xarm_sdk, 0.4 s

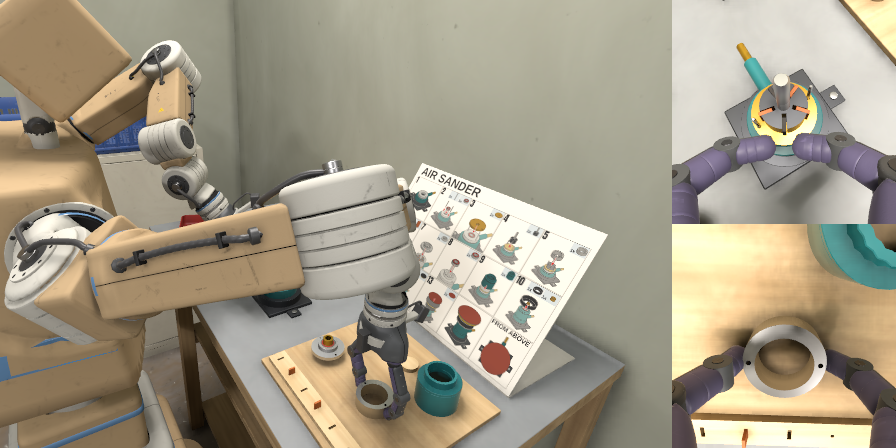R 379 -372 27, 0 0 -100, -1 -100 0, 51, tips 0 -34 146, 0 34 146. L 366 -23 83, 54 -30 -79, -49 -87 0, 10, tips 0 14 130, 0 -13 130. Base. Camera 39 -721 524, 53 74 -41, 83 -56 5
right.set_servo_cartesian([378.9, -372.1, 27.2, -179.8, 0.1, -0.6])
right.set_gripper_position(345)
right.move_thumb(0.0, -33.8, 145.9)
right.move_index(0.0, 34.0, 146.5)
left.set_servo_cartesian([366.4, -22.5, 83.0, -179.8, -37.9, -29.4])
left.set_gripper_position(69)
left.move_thumb(0.0, 13.7, 129.9)
left.move_index(0.0, -13.2, 130.3)
base.move(0.0, 0.0, 0.0)

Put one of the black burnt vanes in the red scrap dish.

right.set_servo_cartesian([378.9, -372.0, 26.5, -179.8, 0.1, -0.6])
right.set_gripper_position(247)
right.move_thumb(0.0, -20.0, 143.0)
right.move_index(0.0, 13.6, 141.6)
left.set_servo_cartesian([367.1, -20.7, 82.4, -179.8, -37.9, -29.4])
left.set_gripper_position(70)
left.move_thumb(0.0, 13.2, 130.2)
left.move_index(0.0, -13.4, 130.4)
base.move(0.2, 0.1, 0.0)
